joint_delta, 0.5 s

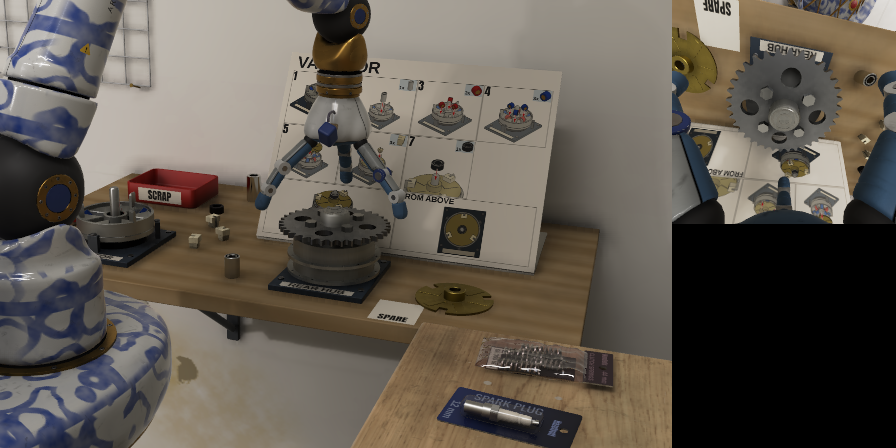R joints 4 20 -9 105 4 56 -101, 484 -88 104, -1 0 -100, 7 100 0, 142, tips 0 -104 132, 90 52 133, -90 52 133. Torso joints 506. Base. Camera -496 -750 473, 79 53 -32, 57 -82 3

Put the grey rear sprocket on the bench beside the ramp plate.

R504526505525505447496500t500514511i489494509m511494509 B500500500
